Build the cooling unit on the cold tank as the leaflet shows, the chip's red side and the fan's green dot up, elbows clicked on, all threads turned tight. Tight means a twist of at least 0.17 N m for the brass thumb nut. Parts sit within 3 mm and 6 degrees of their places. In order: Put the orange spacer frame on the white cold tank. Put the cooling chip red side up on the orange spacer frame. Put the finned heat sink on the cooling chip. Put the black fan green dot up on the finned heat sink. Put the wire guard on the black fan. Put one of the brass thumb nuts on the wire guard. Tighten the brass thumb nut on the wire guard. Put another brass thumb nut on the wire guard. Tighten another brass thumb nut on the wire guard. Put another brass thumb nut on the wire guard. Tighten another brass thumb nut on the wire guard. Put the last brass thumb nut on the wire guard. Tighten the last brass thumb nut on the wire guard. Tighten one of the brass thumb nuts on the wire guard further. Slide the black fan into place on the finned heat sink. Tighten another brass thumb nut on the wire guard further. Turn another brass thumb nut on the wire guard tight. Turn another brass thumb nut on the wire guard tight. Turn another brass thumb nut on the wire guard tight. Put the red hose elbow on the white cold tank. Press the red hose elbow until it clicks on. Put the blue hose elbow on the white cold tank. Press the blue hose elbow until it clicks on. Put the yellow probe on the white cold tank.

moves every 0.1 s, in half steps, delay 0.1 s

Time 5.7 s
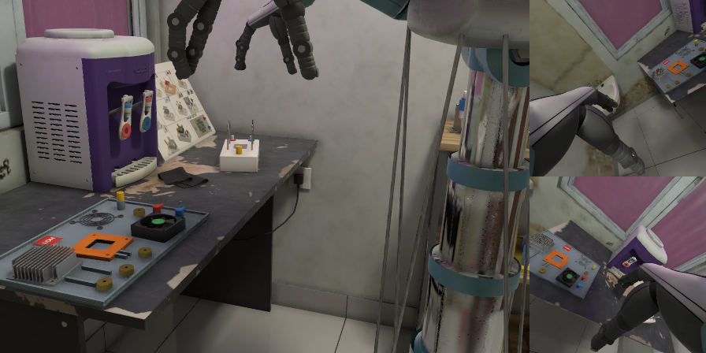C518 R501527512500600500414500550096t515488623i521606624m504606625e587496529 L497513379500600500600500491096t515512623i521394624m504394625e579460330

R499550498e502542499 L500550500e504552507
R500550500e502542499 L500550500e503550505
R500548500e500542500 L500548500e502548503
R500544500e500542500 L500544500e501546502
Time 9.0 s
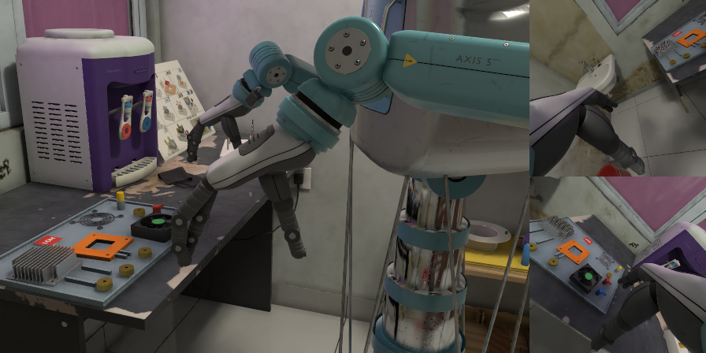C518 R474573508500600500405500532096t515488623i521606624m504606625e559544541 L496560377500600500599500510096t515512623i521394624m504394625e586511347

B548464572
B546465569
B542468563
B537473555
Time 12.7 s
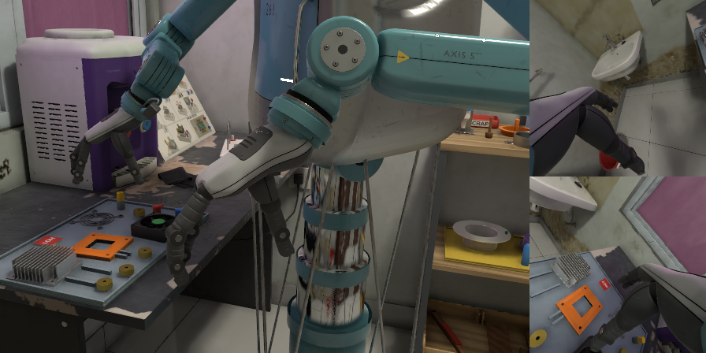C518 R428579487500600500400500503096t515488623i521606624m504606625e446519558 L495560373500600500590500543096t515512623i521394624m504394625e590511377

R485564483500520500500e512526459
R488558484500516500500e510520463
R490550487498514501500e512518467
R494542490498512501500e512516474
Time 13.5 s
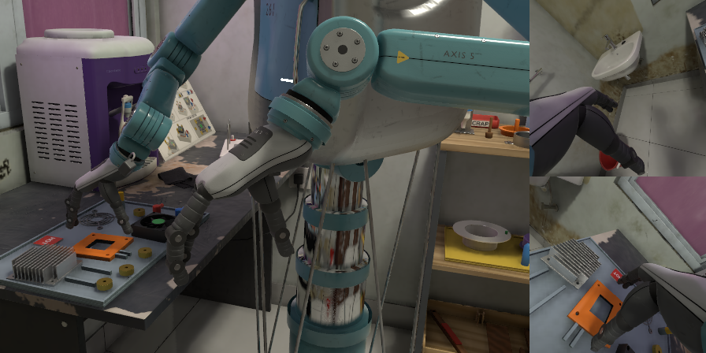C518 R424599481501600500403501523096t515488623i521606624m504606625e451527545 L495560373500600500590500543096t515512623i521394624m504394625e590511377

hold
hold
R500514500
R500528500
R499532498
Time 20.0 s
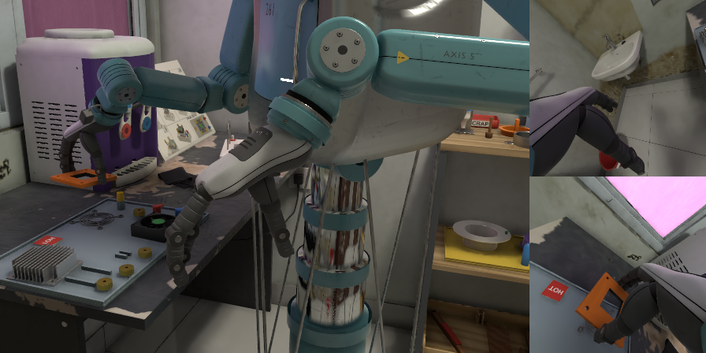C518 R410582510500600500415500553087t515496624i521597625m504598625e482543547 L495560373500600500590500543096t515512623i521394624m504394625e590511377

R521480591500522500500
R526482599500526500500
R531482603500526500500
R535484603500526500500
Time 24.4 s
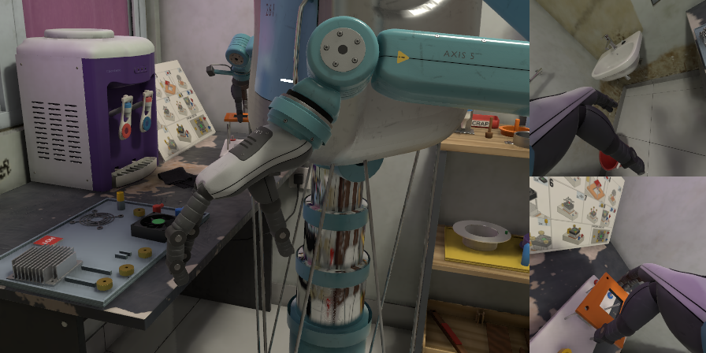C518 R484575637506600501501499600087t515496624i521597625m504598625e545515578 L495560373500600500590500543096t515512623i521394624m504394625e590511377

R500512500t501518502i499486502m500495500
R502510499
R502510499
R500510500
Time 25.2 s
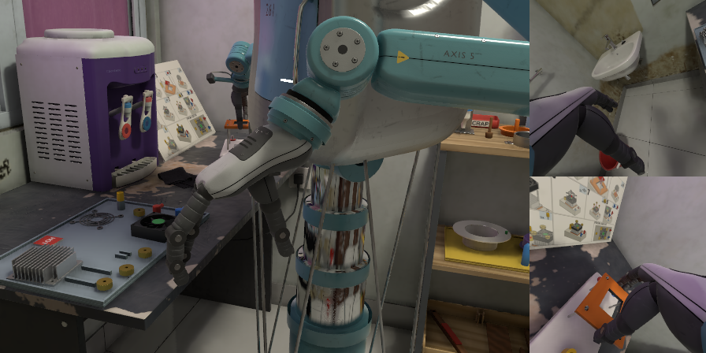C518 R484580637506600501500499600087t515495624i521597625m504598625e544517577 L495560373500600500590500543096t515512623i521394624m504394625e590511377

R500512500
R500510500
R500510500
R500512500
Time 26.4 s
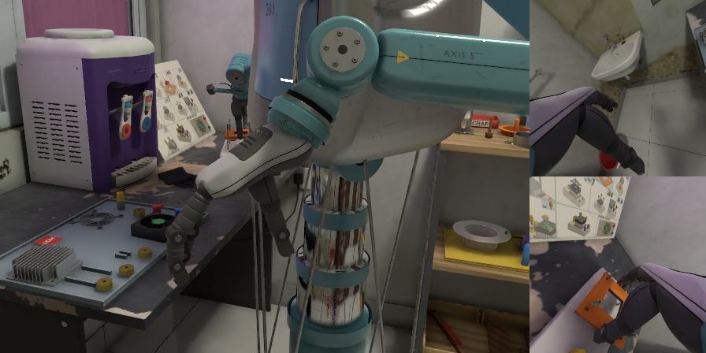C518 R484588637506600501501499600087t515495624i521597625m504598625e542519576 L495560373500600500590500543096t515512623i521394624m504394625e590511377

R500512500
R500512500
R500512500
R500510500
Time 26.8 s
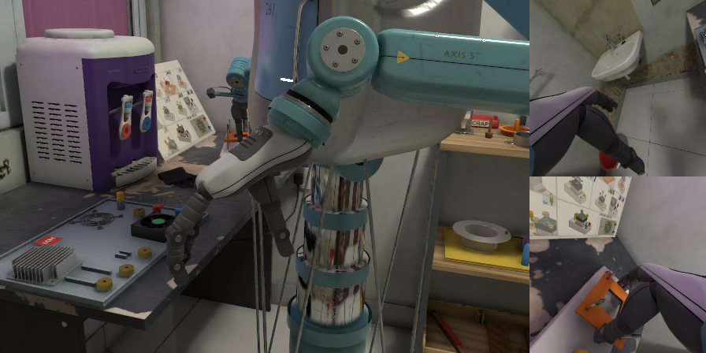C518 R484590637506600501501499600087t515495624i521597625m504598625e541520576 L495560373500600500590500543096t515512623i521394624m504394625e590511377

R500510500
R500512500
R500512500
R500510500
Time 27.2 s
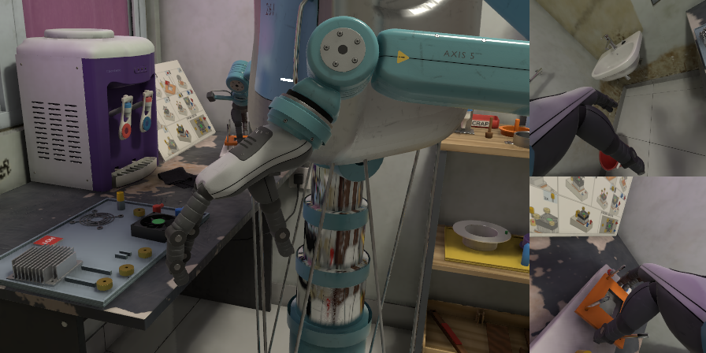C518 R484593637506600501500499600087t515495624i521597625m504598625e540521575 L495560373500600500590500543096t515512623i521394624m504394625e590511377

R500510500
R500512500
R500512500
R500510500
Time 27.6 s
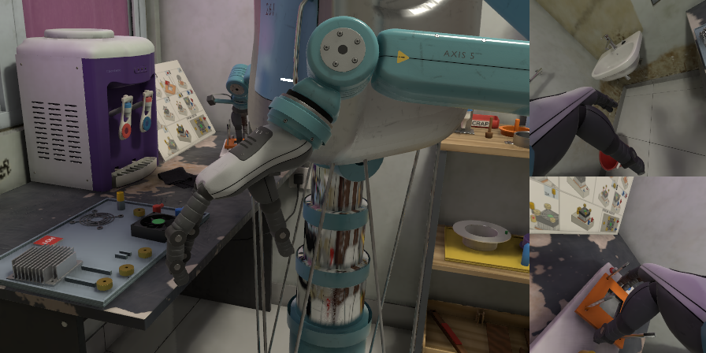C518 R484595637506600501501499600087t515495624i521597625m504598625e539522575 L495560373500600500590500543096t515512623i521394624m504394625e590511377

R500508500
hold
R500502500
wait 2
Rt500511501i500492501m500497500
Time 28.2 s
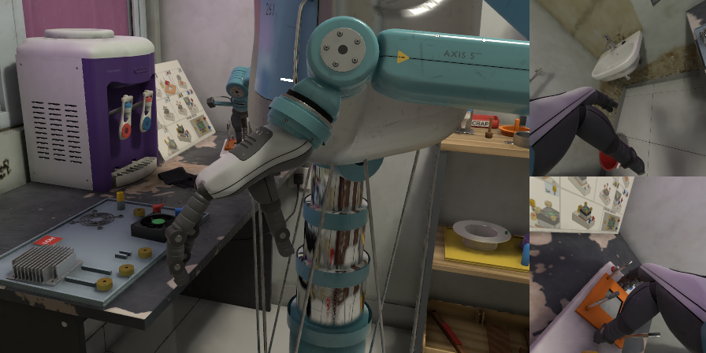C518 R484597637506600501501499600087t515495624i521597625m504598625e538523575 L495560373500600500590500543096t515512623i521394624m504394625e590511377

Rt500502500i500499500m500499500
Rt500499500i500501500m500501500
Rt500499500i500502500m500502500
Rt500499500i500502500m500503500
Rt500498500i500503500m500504500
Rt500495499i500505499m500507500
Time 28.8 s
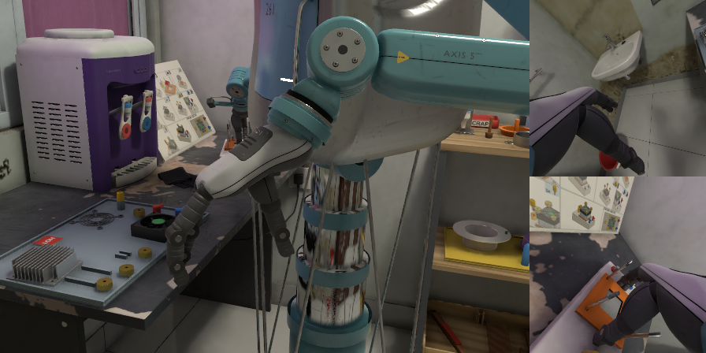C518 R484597637506600501501499600092t515493624i521600625m504599625e538523575 L495560373500600500590500543096t515512623i521394624m504394625e590511377

Rm500508500
Rt500498500i500503500
Rm500504500
hold
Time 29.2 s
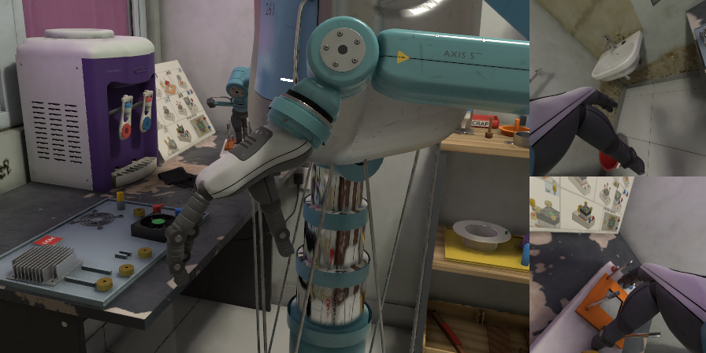C518 R484597637506600501501499600096t515488623i521605624m504607625e538523575 L495560373500600500590500543096t515512623i521394624m504394625e590511377

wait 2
Rm500500501
Rm501499501
hold
Rm501498500
hold
Rm500498500
Rm500497500
hold
R500492500
R502482499
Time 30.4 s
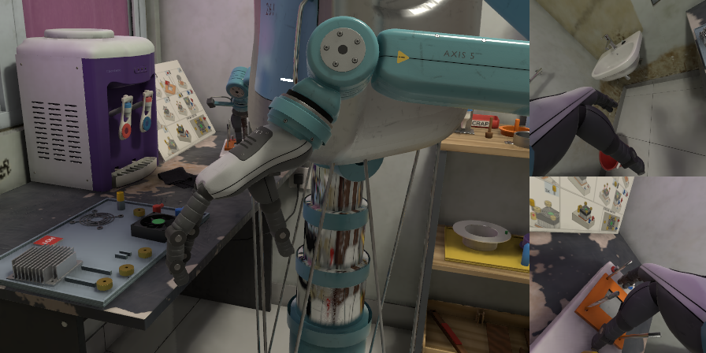C518 R484597637506600501501499600096t515489623i521605625m504606625e538523575 L495560373500600500590500543096t515512623i521394624m504394625e590511377

R502474499
R500472500m500501500
R498472501
R500472500
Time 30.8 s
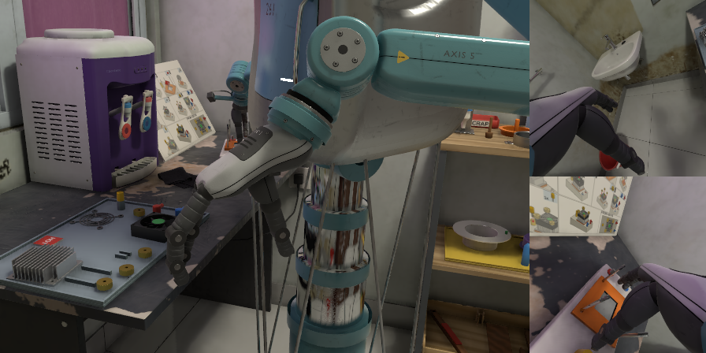C518 R484592637506600501501499600096t515489623i521605625m504604625e540521575 L495560373500600500590500543096t515512623i521394624m504394625e590511377

R495466491
R487462482
R471468461499494498500e504496502
R455480439499486498500e501502497
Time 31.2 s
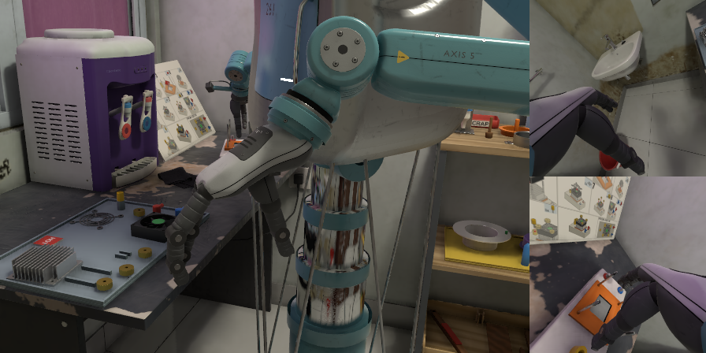C518 R482585635506600501501499600096t515489623i521605625m504605625e542519575 L495560373500600500590500543096t515512623i521394624m504394625e590511377

R450488430500478500500e501504494
R453492432500470500500
R457496435497464499500
R457496437497462499500
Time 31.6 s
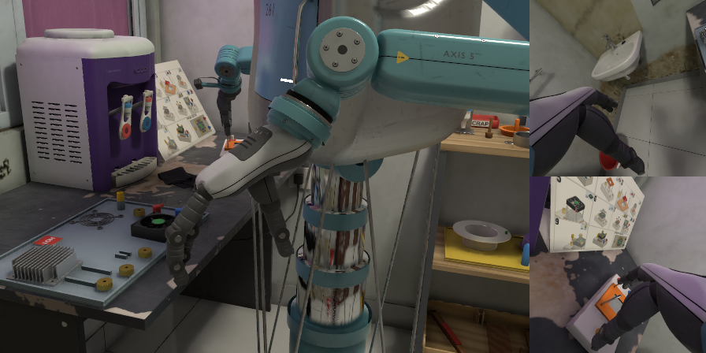C518 R473581622507600502485499599096t515489623i521605625m504605625e543520575 L495560373500600500590500543096t515512623i521394624m504394625e590511377

R456496436499462498500
R457496435500464500500
R457496435498464501500e496494512
R458496436497462499500
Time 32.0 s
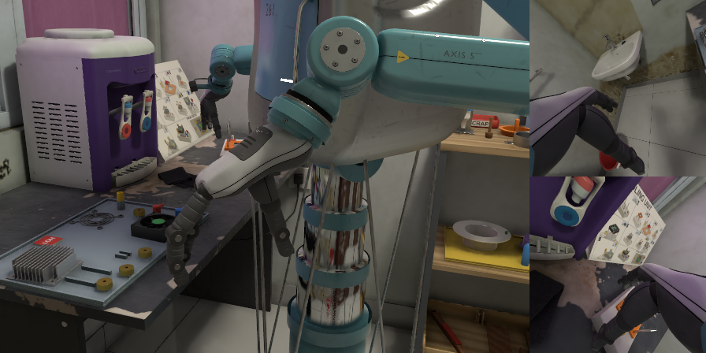C518 R464581608507600503458500591096t515489623i521605625m504605625e543519575 L495560373500600500590500543096t515512623i521394624m504394625e590511377

R458498436499462498500
R458498436500464500500
R459498434498464501500
R460500435497464499500
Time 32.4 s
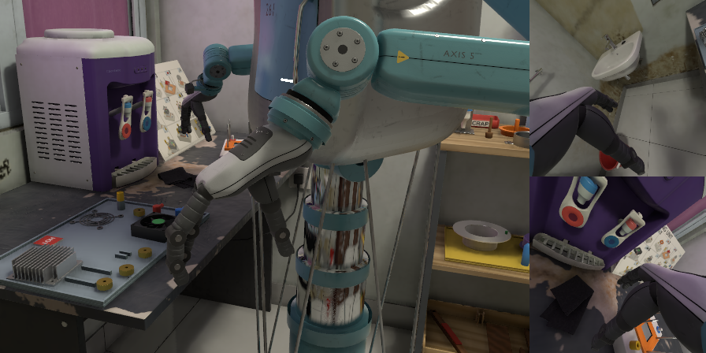C518 R455580594506600505435500576096t515489623i521605625m504605625e540519578 L495560373500600500590500543096t515512623i521394624m504394625e590511377

R460500435497464499500e470502523
R459500434499464498500e466502525
R459500434499462498500
R460500435497462499500
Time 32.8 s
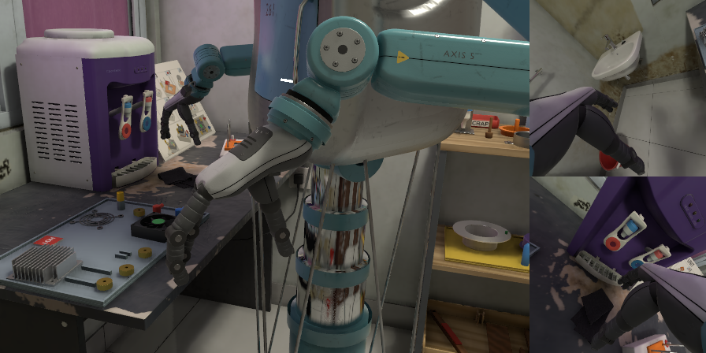C518 R446580580506600506417502556096t515489623i521605625m504605625e534520582 L495560373500600500590500543096t515512623i521394624m504394625e590511377

R462502434497464499500
R462502434497464499500
R462502434498464501500
R462502434498464501500
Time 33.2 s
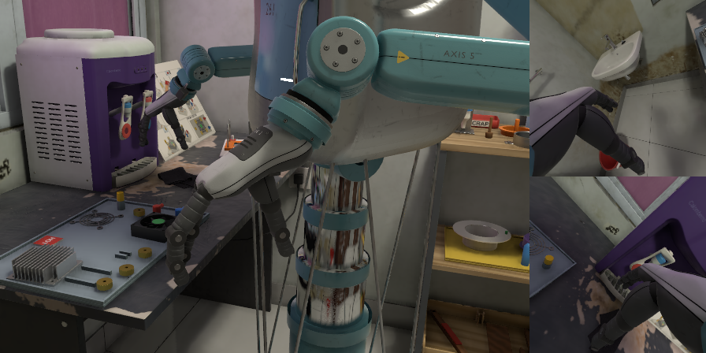C518 R438580565505600506405503531096t515489623i521605625m504605625e525522586 L495560373500600500590500543096t515512623i521394624m504394625e590511377

R462502434497464499500e438506517
R461504433497462499500
R461504433499462498500
R462504434499464498500
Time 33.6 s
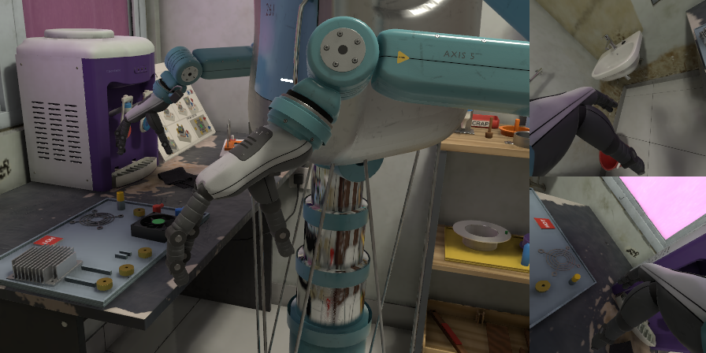C518 R429581551503600506400503504096t515489623i521605625m504605625e512524589 L495560373500600500590500543096t515512623i521394624m504394625e590511377

R462506434497464499500
R463506433496464500500
R463506433497464499500
R463508433497464499500
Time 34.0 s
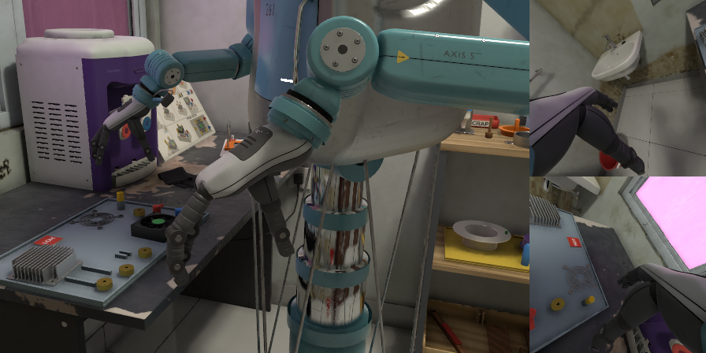C518 R421582537502600506403504477096t515489623i521605625m504605625e498525588 L495560373500600500590500543096t515512623i521394624m504394625e590511377

R463510433497462499500
R464510435497462499500
R466510434497464499500
R465512432497464499500
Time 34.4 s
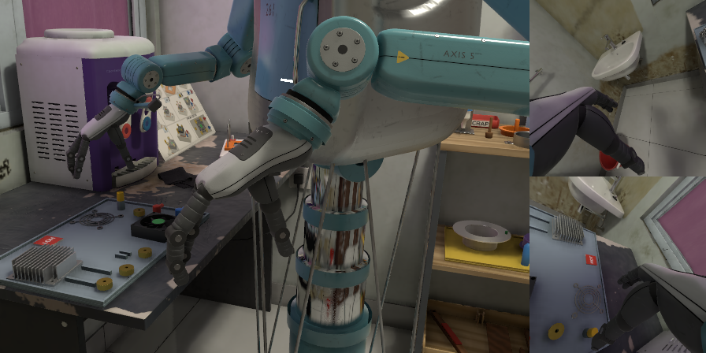C518 R413584522501600505413504451096t515489623i521605625m504605625e483526584 L495560373500600500590500543096t515512623i521394624m504394625e590511377

R465516432497464499500
R466518434496464500500
R469520435496464500500
R469522435497464499500
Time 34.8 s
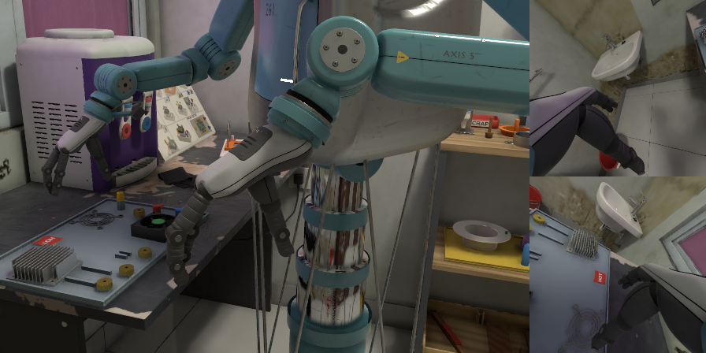C518 R406588508501600504429503429096t515489623i521605625m504605625e470527576 L495560373500600500590500543096t515512623i521394624m504394625e590511377

R469528435497464499500
R469532439497464499500
R475536448497466499500
R481540458497468499500
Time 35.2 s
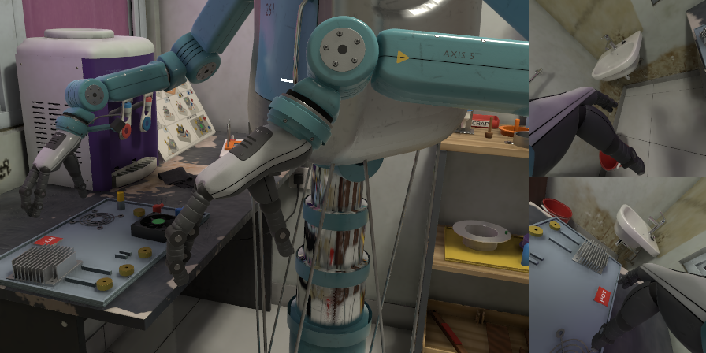C518 R399594494501600502451502413096t515489623i521605625m504605625e459528563 L495560373500600500590500543096t515512623i521394624m504394625e590511377

R487542471498474501500
R492540484498480501500
R497526495498488501500
R500510500500494500500
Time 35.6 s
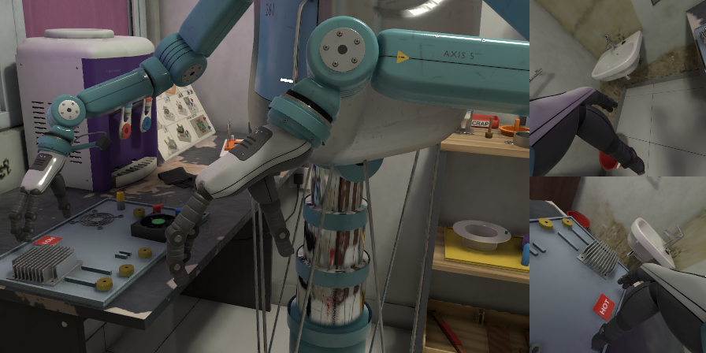C518 R396602487500600501469501405096t515489623i521605625m504605625e453528551 L495560373500600500590500543096t515512623i521394624m504394625e590511377

hold
R500500500
hold
Rm500496500
Ri498500500m500476497
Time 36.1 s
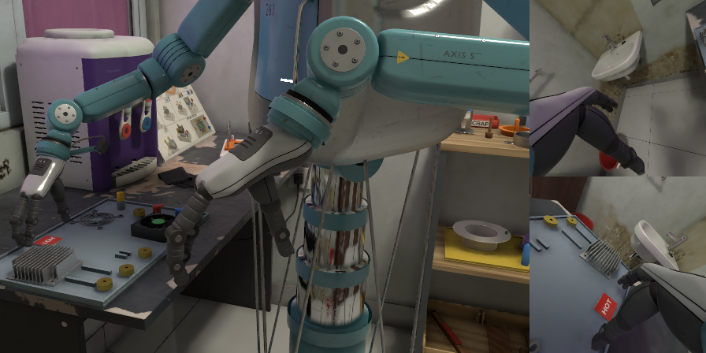C518 R396603486500600501471501404096t515489623i521605625m504605625e453528549 L495560373500600500590500543096t515512623i521394624m504394625e590511377

Rt501499500i496501500m500449478
Ri495501499m501446461
Rt500499500m502465456
Rm502486472
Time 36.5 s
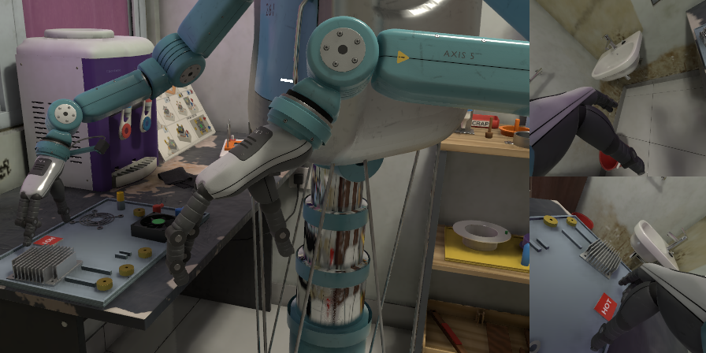C518 R396603486500600501471501404074t515488623i517604625m505550598e453528549 L495560373500600500590500543096t515512623i521394624m504394625e590511377

hold
Rm500499494
Rt500503501i499498501m500500495
R500504500t500508501i499493500
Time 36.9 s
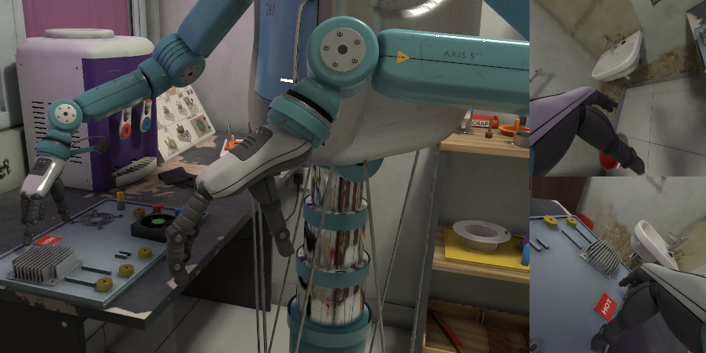C518 R396603486500600501471501404070t515488623i516602625m506544577e453528549 L495560373500600500590500543096t515512623i521394624m504394625e590511377

R500506500t500513501i499488500
R499508498t500513500i500489497
R499508498t500511496i500489490
R500508500t500511490i501488483
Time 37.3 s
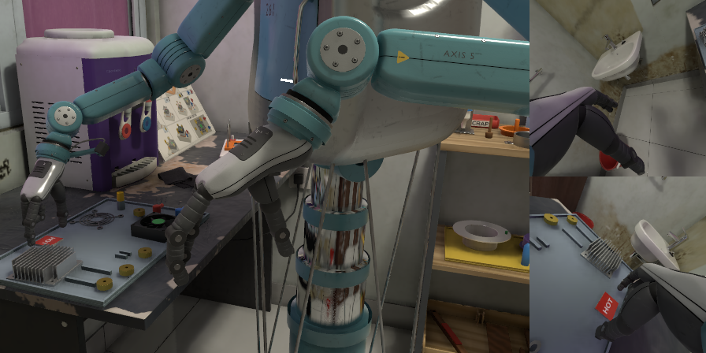C518 R396605486500600501471501404049t515502624i515589624m506544574e453528548 L495560373500600500590500543096t515512623i521394624m504394625e590511377

R500508500t501512483i501491485
R500508500t501509486i501497493
R499508498t500504492i500499498
R500508500t499500500i500499499
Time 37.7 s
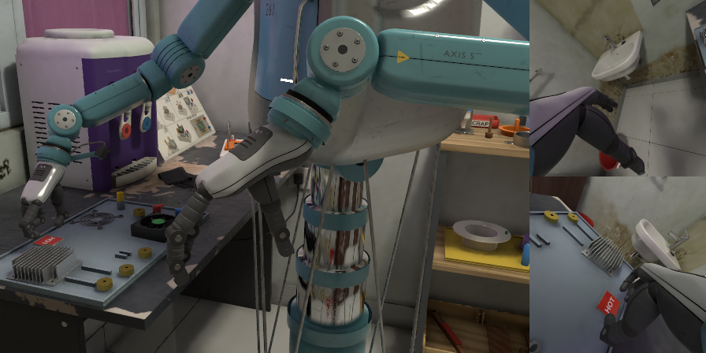C518 R396606486500600501471501404031t516515609i516578609m506544574e453528547 L495560373500600500590500543096t515512623i521394624m504394625e590511377

R500508500t500499500i500499499
R498508501t500502499i500498500
R498508501t500501498i500501500
R500506500i500501500
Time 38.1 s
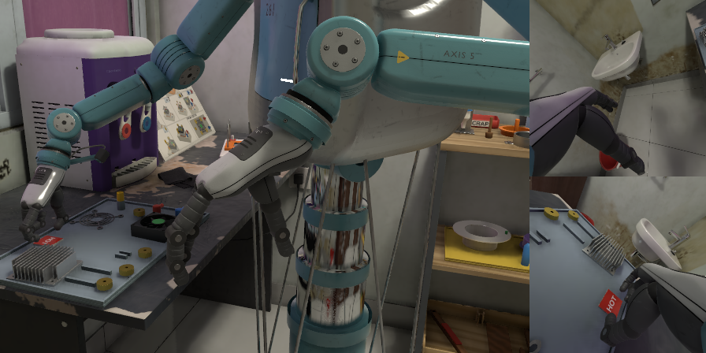C518 R396608486500600501471501404029t516516608i516577608m506544574e453529546 L495560373500600500590500543096t515512623i521394624m504394625e590511377

R502506499498502501500
R500508500
R500508500500500500500
R500506500
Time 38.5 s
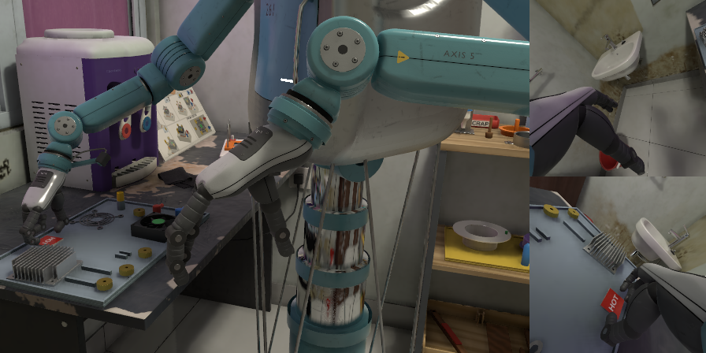C518 R396610486500600500470500404030t516516607i516578608m506544574e453529545 L495560373500600500590500543096t515512623i521394624m504394625e590511377

R500504500
R500504500
R500504500
R500504500
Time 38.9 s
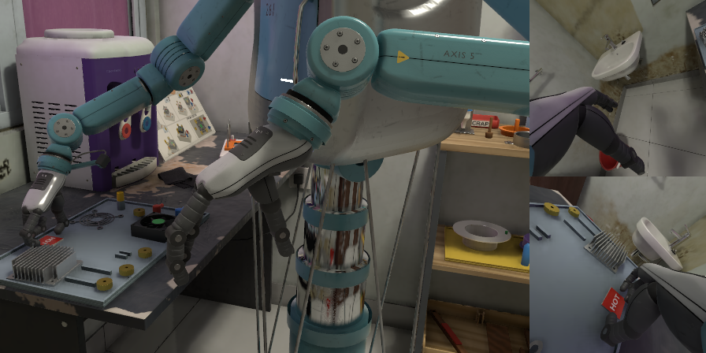C518 R396611486500600500471500404030t516516607i516578608m506544574e453529544 L495560373500600500590500543096t515512623i521394624m504394625e590511377

R500504500
R500504500
R500504500
hold
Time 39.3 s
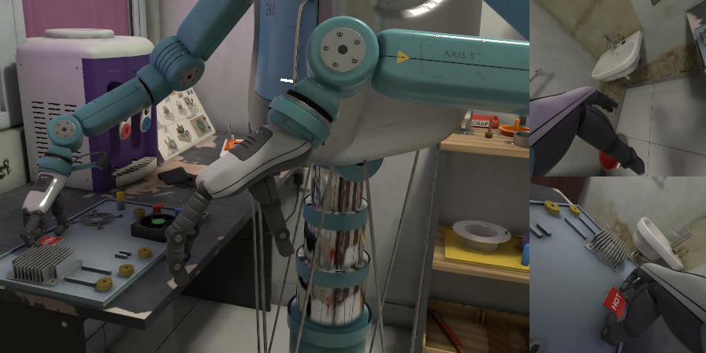C518 R396612487500600500471500404030t516516607i516578608m506544574e453529543 L495560373500600500590500543096t515512623i521394624m504394625e590511377

R499502498
R500504500
R500506500
R500500500
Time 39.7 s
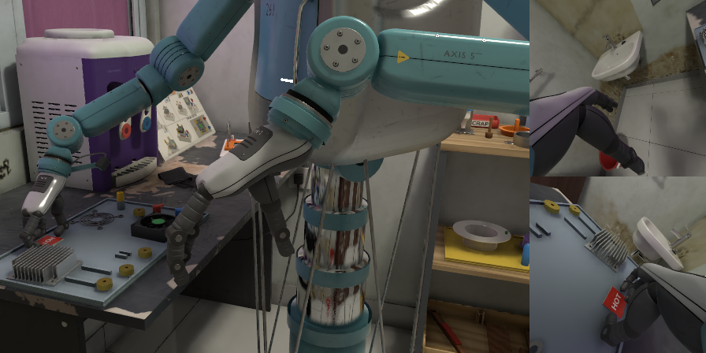C518 R396612486500600500471500404030t516516607i516578607m506544574e453529542 L495560373500600500590500543096t515512623i521394624m504394625e590511377

hold
hold
hold
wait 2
R501500502t500502500i500497500
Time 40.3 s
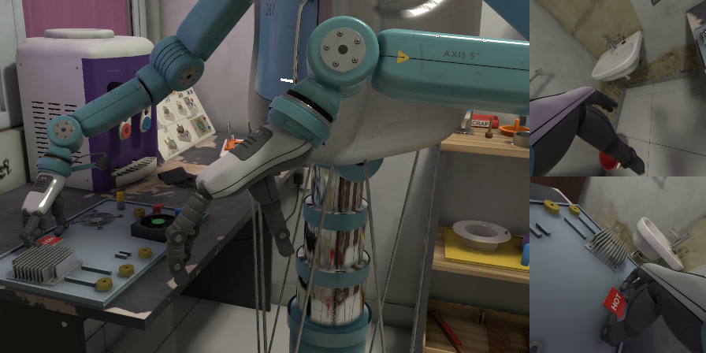C518 R396612486500600500471500404030t516516607i516578608m506544574e453529542 L495560373500600500590500543096t515512623i521394624m504394625e590511377

Rt501505499i501495500
hold
Rt501505500i501495500
Ri500495500
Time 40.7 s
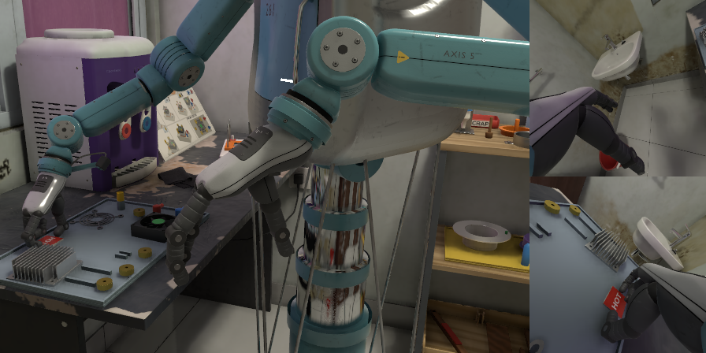C518 R396612487500600500471500404024t516520606i517574608m506544574e453529543 L495560373500600500590500543096t515512623i521394624m504394625e590511377

Ri500495500
Rt500498500i500499500
R500502500t500501499i501498499m500500498
R500504500t500502499m500500497
Rt500504499i500496499m500500497
Rt500504499i500496499m500500497
